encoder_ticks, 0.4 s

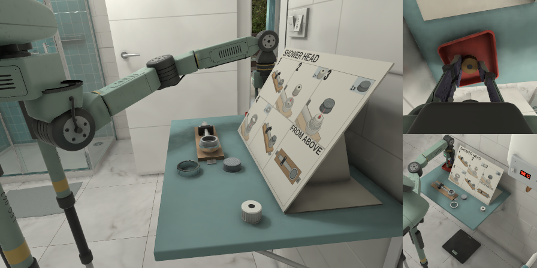R joints -47 103 85 56 82 101 -87, 844 198 37, 0 0 -100, -97 23 0, 35. Torso joints 526. Camera 483 -644 327, 13 92 -38, 98 -17 -6
1516,3220,3016,2688,2977,3198,1053,35,526

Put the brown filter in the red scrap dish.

1516,3220,3016,2688,2977,3198,1053,54,526
